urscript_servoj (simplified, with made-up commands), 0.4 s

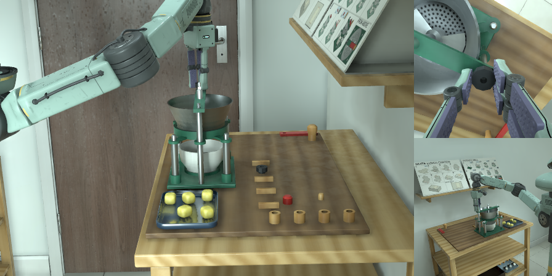R joints 16 110 -72 82 -71 110 -134, 691 251 234, 0 0 -100, -44 90 0, 27. Torso joints 618. Base. Camera 741 -1438 589, -2 96 -29, 100 1 -3
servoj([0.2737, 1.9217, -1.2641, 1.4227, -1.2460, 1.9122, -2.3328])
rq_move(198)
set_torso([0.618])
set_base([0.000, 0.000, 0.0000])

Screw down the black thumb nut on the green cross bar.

servoj([0.2950, 1.9936, -1.3433, 1.4226, -1.1653, 1.8383, -1.4688])
rq_move(255)
set_base([0.000, 0.000, 0.0003])
